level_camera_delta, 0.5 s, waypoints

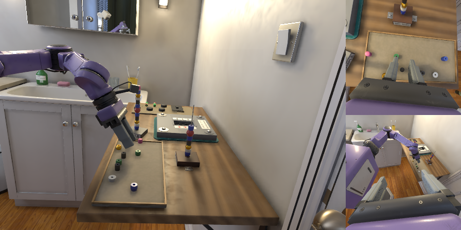R -408 -61 212, 23 50 83, 96 -25 -11, 94. L -105 288 604, 51 86 -1, -2 0 -100, 30. Camera 1216, 3 31 95, 100 -9 0

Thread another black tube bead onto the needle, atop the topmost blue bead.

R500500500 L489511497501500501500
